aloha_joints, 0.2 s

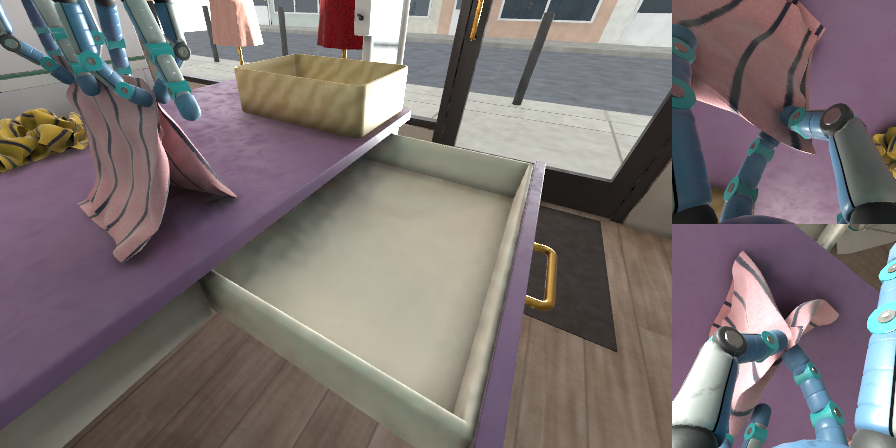R joints 107 6 -95 51 116 -78 -60, 495 72 952, -1 0 -100, -52 86 1, 0, tips 0 -6 121, 84 0 118, 0 7 120, -76 0 122. L joints 84 32 -61 56 81 -97 -20, 596 174 957, 0 1 -100, -51 86 0, 0, tips 0 6 121, 75 0 122, 0 -7 121, -76 0 121. Torso joints 422. Base. Head -15 38. Camera 161 -22 1027, 76 -20 -62, -26 -97 0
[1.462, 0.551, -1.068, 0.979, 1.416, -1.685, -0.344, 0.00, 0.000, 0.006, 0.121, 0.075, 0.000, 0.122, 0.000, -0.007, 0.121, -0.076, 0.000, 0.121, 1.874, 0.112, -1.660, 0.889, 2.017, -1.370, -1.042, 0.00, 0.000, -0.006, 0.121, 0.084, 0.000, 0.118, 0.000, 0.007, 0.120, -0.076, 0.000, 0.122, 0.422, 0.000, 0.000, 0.000, -0.262, 0.662]

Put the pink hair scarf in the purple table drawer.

[1.495, 0.558, -1.053, 0.995, 1.432, -1.727, -0.289, 0.00, 0.000, -0.013, 0.107, 0.075, 0.000, 0.122, 0.000, 0.021, 0.098, -0.075, 0.000, 0.122, 1.915, 0.158, -1.655, 0.926, 2.047, -1.394, -1.078, 0.00, 0.000, 0.011, 0.108, 0.085, 0.000, 0.118, 0.000, -0.018, 0.100, -0.076, 0.000, 0.122, 0.421, 0.000, 0.000, 0.000, -0.262, 0.662]
